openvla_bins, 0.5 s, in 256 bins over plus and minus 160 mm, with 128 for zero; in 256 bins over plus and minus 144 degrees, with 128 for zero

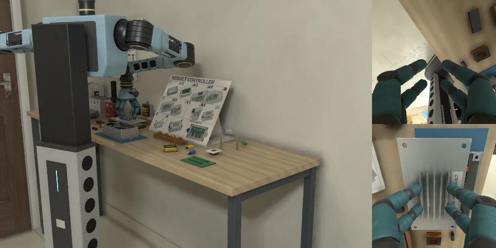R -272 -37 1938, 1 98 21, -77 14 -63, 35, tips 19 -25 130, 19 26 131, -19 26 131, -19 -26 131. L -582 -156 2085, 1 98 21, 100 -3 9, 21, tips 18 19 131, 19 -19 131, -19 -19 131, -19 19 131. Base. Camera 461, -1 -98 -21

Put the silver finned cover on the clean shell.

127 129 129 128 128 128 47 128 128 128 128 128 128 128 128 128 128 128 128 128 128 128 128 128 128 49 128 128 128 128 128 128 128 128 128 128 128 128 128 128 128
